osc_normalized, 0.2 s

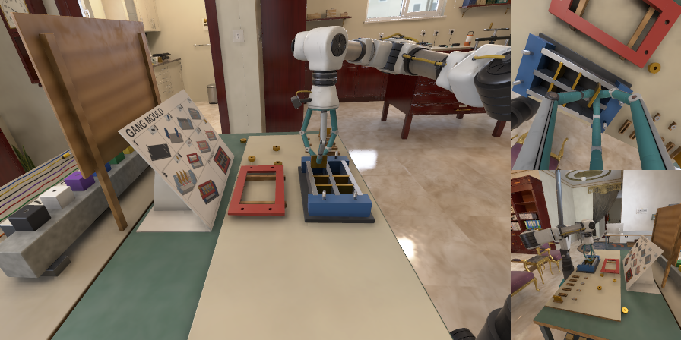R 368 -398 93, 2 3 -100, -22 -98 -3, 1, tips 0 -9 199, 4 4 198, -4 4 199. Base. Camera 605 230 417, -8 -88 -47, -99 12 -6

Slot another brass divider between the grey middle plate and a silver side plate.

[-0.009, 0.000, -0.002, 0.000, 0.000, 0.000, 0.86, 0.000, 0.000, 0.000, 0.000, 0.000, 0.000, 0.000, 0.000, 0.000, 0.000, 0.000, 0.000]
